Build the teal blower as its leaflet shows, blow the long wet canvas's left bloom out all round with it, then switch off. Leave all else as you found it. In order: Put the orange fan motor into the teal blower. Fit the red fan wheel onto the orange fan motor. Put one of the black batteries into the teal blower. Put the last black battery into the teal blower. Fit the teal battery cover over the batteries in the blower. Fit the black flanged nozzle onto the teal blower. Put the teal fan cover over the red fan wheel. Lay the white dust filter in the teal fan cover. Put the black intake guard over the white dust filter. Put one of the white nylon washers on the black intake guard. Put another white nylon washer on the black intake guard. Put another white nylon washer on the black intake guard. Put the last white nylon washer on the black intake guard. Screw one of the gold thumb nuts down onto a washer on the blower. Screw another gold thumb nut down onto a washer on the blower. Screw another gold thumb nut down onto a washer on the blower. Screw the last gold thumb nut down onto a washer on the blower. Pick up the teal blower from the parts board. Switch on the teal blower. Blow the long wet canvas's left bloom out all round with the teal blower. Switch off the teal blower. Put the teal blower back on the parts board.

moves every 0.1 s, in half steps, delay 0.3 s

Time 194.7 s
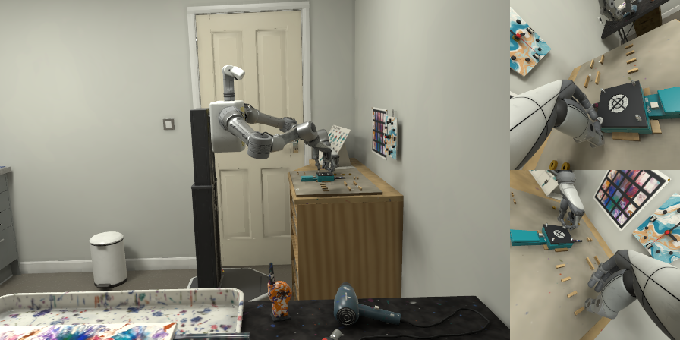C511 R583604809500600500583500555021t516532634i526569636m507569636r489543571e502563730 L608625881502600495453505588000t518460622i519438624m507453573r489456565e552564982

hold
Lt500502500i500499500
Lt500502500i500498500
Lt499504500i499496500m500500502r500500502
Lm500501504r500501504
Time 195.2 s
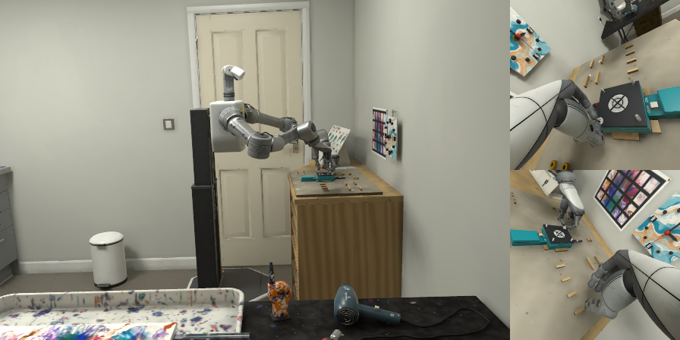C511 R583604809500600500583500555021t516532634i526569636m507569636r489543571e502563730 L608625881502600495453505588000t518461622i519437624m507453573r489456565e552564982

Lm500500505r500501505
Lm500501504
L498496501t500501500m499500502r500500502
L498486501m499500502
L498474501
L496470501
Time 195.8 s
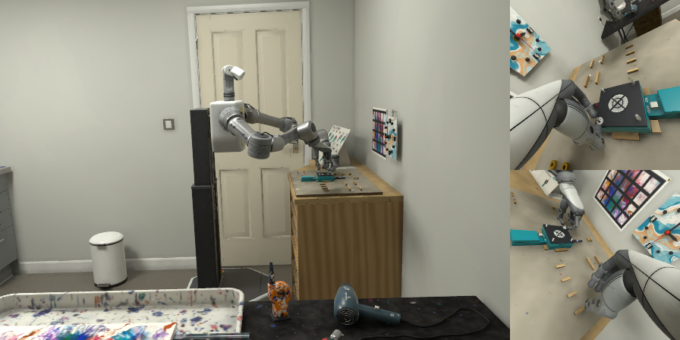C511 R583604809500600500583500555021t516532634i526569636m507569636r489543571e502563730 L608625881502600495453505588005t517465622i518433624m507454578r489457570e552564982

L496474501
L499484503
hold
hold
hold
